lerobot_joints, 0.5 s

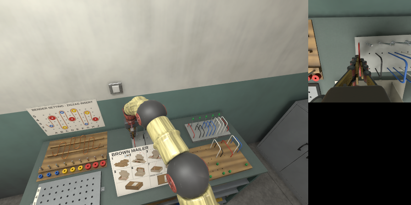R joints -12 49 24 61 0 46 12, 740 155 966, -1 0 -100, 0 -100 0, 3. Torso joints 399. Base. Camera 64 173 1897, 72 -19 -67, -25 -97 0
{"j1.pos": -12.2, "j2.pos": 48.6, "j3.pos": 23.9, "j4.pos": 61.4, "j5.pos": 0.2, "j6.pos": 46.1, "j7.pos": 12.4, "grip.pos": 2, "t1.pos": 398.7, "forward.pos": 0.0, "left.pos": 0.0, "turn_left.pos": 0.0}

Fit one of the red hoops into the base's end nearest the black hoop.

{"j1.pos": -12.3, "j2.pos": 48.5, "j3.pos": 24.6, "j4.pos": 62.1, "j5.pos": 0.2, "j6.pos": 44.9, "j7.pos": 12.5, "grip.pos": 0, "t1.pos": 398.7, "forward.pos": 0.0, "left.pos": -0.1, "turn_left.pos": 0.0}
